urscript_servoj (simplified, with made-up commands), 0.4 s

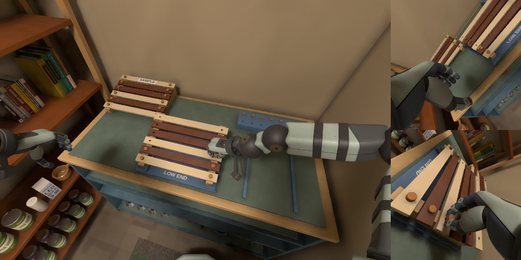R joints 105 40 59 115 26 17 -87, 496 -77 108, 23 -5 -97, 50 86 8, 6, tips 13 29 104, 21 47 105, 6 48 105, -8 37 47. L joints 170 17 -46 124 -32 -18 -53, 396 380 257, 1 -1 -100, -94 34 -1, 45, tips 13 -11 104, 18 -68 105, 3 -68 106, -11 -68 102. Torso joints 740. Base. Head 0 49. Camera 130 1 671, 66 0 -75, 0 -100 0
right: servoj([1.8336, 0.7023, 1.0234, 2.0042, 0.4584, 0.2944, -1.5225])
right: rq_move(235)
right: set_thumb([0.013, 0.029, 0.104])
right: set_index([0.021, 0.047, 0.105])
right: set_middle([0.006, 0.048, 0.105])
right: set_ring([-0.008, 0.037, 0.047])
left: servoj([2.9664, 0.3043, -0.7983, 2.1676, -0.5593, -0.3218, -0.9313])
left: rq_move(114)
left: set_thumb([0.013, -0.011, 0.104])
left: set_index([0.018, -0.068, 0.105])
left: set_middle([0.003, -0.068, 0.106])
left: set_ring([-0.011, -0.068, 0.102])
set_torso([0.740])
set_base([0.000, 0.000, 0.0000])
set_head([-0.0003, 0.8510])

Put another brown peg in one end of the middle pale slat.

right: servoj([1.8477, 0.7134, 1.0631, 2.0290, 0.5137, 0.2909, -1.4933])
right: rq_move(232)
right: set_thumb([0.013, 0.028, 0.104])
right: set_index([0.021, 0.048, 0.105])
right: set_middle([0.006, 0.049, 0.104])
left: servoj([2.9704, 0.3034, -0.8029, 2.1723, -0.5604, -0.3215, -0.9354])
left: rq_move(113)
left: set_thumb([0.013, -0.010, 0.104])
set_base([0.000, 0.000, -0.0002])
set_head([-0.0018, 0.8490])
